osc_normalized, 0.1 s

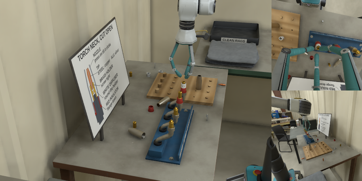R 478 92 202, 1 3 -100, 41 91 3, 18, tips 0 -16 199, 13 8 198, -13 8 198. Base. Camera 394 1449 869, 18 -86 -48, -98 -20 -2

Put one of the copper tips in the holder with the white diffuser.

[-0.006, -0.125, -0.028, 0.000, -0.003, -0.015, 0.75, 0.000, 0.000, 0.000, 0.000, 0.000, 0.000, 0.000, 0.000, 0.000, 0.000, 0.000, 0.000]
